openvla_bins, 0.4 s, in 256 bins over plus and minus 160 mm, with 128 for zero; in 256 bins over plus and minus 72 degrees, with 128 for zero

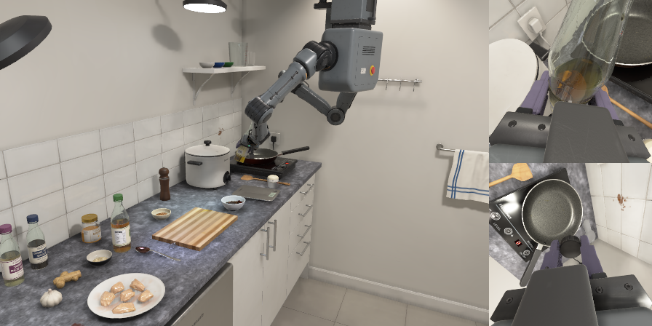R 137 -317 2202, -42 72 55, -70 -64 31, 32. L -6 -85 2114, -36 26 90, 90 34 27, 60. Base. Camera 708, 1 -96 -28

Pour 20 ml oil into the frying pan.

128 128 128 128 128 128 0 114 104 197 116 137 149 136 128 128 128
